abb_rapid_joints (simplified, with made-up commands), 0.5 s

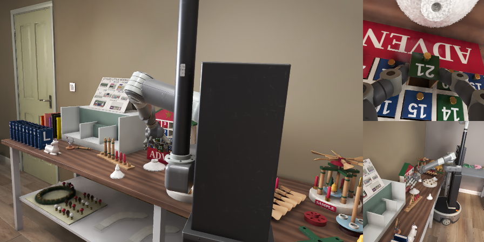R joints -86 74 -62 80 -126 -43 138, 623 477 124, 57 -11 -81, 11 99 -5, 37, tips 0 -32 176, 30 95 175, 0 29 178, -30 103 173. Torso joints 796. Base. Camera -684 -17 517, 95 27 -16, 28 -96 5
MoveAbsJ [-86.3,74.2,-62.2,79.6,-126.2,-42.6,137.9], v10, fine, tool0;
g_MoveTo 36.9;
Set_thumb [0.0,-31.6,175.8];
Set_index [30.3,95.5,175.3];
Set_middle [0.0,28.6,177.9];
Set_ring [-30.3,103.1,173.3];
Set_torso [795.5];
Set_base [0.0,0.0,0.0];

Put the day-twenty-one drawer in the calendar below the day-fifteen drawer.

MoveAbsJ [-85.0,74.5,-62.1,78.5,-125.9,-42.6,137.3], v30, fine, tool0;
g_MoveTo 22.0;
Set_thumb [0.0,-0.1,163.0];
Set_index [30.3,95.1,175.4];
Set_middle [0.0,-15.9,155.1];
Set_ring [-30.3,108.5,169.5];
